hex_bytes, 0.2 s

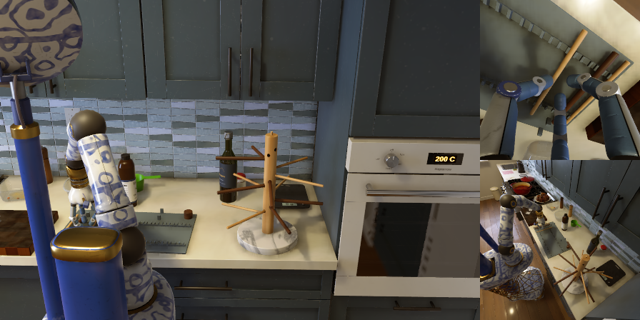R -544 843 1427, 0 100 1, -100 0 5, 23, tips 0 -20 146, 17 10 147, -17 10 147. Base. Camera 906, 1 38 92, 100 -1 0

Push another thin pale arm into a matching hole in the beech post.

7597F58C6800800800D61800800800800800800800800800800800800
